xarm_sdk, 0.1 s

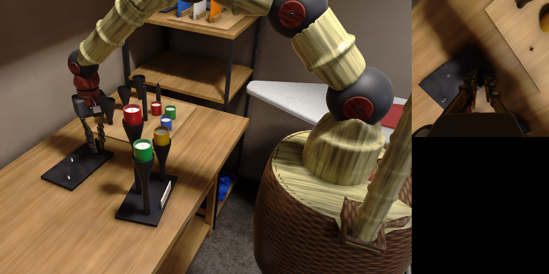R 745 -28 57, 0 0 -100, -62 -79 0, 15. Base. Camera 141 703 728, 25 -78 -57, -94 -34 5
arm.set_servo_cartesian([744.8, -28.0, 56.9, 179.9, 0.0, -38.0])
arm.set_gripper_position(98)
base.move(0.0, 0.0, 0.0)

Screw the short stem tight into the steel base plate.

arm.set_servo_cartesian([744.9, -27.3, 58.1, 179.9, 0.0, -68.5])
arm.set_gripper_position(48)
